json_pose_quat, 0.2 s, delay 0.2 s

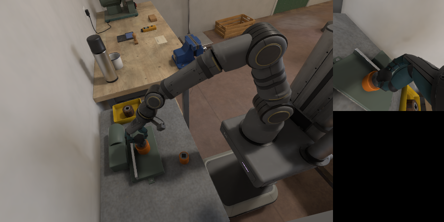R 552 -84 126, 0 0 -100, 100 -2 0, 34, tips 13 15 104, 18 61 105, 3 62 106. Base. Camera 474 278 672, -9 -64 -76, -96 27 -11
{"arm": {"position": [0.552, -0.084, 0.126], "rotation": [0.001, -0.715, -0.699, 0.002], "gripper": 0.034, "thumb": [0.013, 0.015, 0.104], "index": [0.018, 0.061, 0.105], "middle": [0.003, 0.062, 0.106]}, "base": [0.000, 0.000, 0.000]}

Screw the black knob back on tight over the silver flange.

{"arm": {"position": [0.551, -0.084, 0.129], "rotation": [-0.001, -0.863, -0.506, 0.000], "gripper": 0.020, "thumb": [0.014, 0.034, 0.100], "index": [0.017, 0.049, 0.102], "middle": [0.004, 0.053, 0.103]}}
